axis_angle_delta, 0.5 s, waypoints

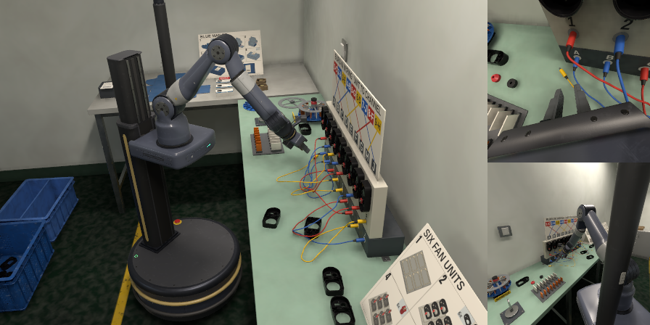R 579 231 78, 25 59 -77, 92 -40 0, 23. Base. Camera 1310 -1245 956, -50 71 -49, 83 55 -6

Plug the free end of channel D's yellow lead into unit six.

position: 0.5 5.0 -4.2; rotation: 0.78 -0.38 -0.50 7.1; gripper: 2.5
base: 0.0 0.0 0.0
